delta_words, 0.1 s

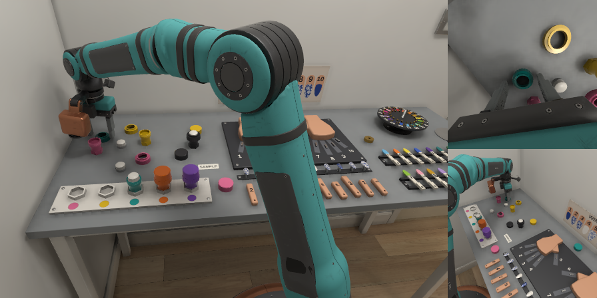R -366 502 754, 0 100 0, 100 0 -7, 59. Camera 527, 3 59 81, 100 -5 0

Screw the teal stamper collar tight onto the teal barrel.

R right 1 down 11
